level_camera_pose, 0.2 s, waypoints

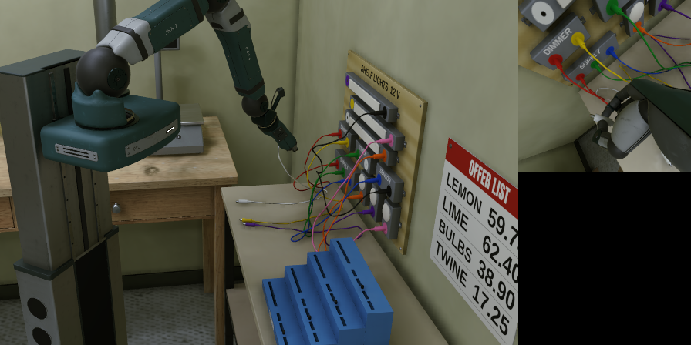R 100 660 1732, 8 46 88, 63 66 -41, 0, tips 18 36 106, 19 56 108, 7 45 63. Base. Camera 854, 1 41 91, 100 -2 0
R525665683508546588563566459000t500500500i500500500m500500500 B500500500

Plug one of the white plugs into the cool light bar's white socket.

R536655681522544587541577451000t504524484i505479483
